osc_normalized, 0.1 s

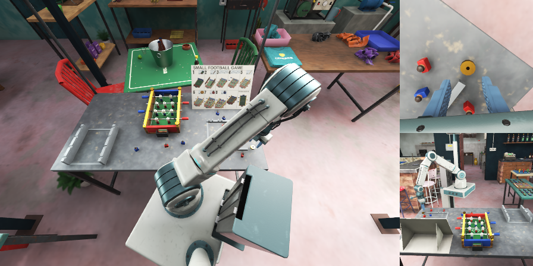R -181 -436 70, 1 0 -100, -89 47 -1, 44. Base. Head -67 56. Camera -51 84 812, 22 -51 -83, -92 -39 0

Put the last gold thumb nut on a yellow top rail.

[0.000, 0.000, 0.000, 0.000, 0.000, 0.000, 0.20, 0.000, 0.000, 0.000, 0.000, 0.000]
